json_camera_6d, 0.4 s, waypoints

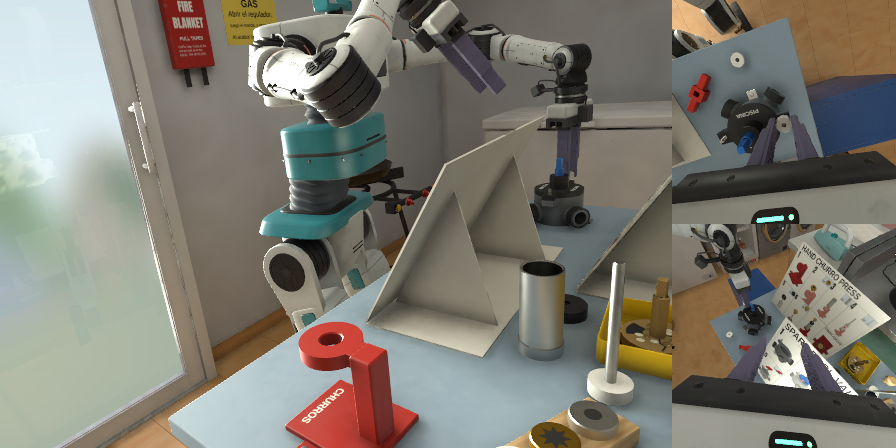R 277 -254 845, 71 65 27, 9 30 -95, 64. L 552 -121 1107, 12 94 31, 76 -28 58, 27. Base. Camera 386, -12 -94 -31
{"right": {"position": [0.277, -0.254, 0.845], "rotation": [0.694, -0.704, -0.151, 0.093, 0.296, -0.951], "gripper": 0.064}, "left": {"position": [0.552, -0.121, 1.107], "rotation": [-0.638, -0.166, 0.752, 0.761, -0.282, 0.584], "gripper": 0.027}, "base": [0.000, 0.000, 0.000]}

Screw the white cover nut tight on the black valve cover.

{"right": {"position": [0.277, -0.254, 0.845], "rotation": [0.694, -0.704, -0.151, 0.093, 0.296, -0.951], "gripper": 0.064}, "left": {"position": [0.552, -0.120, 1.107], "rotation": [-0.814, -0.087, 0.574, 0.569, -0.315, 0.760], "gripper": 0.037}, "base": [0.000, 0.000, 0.000]}
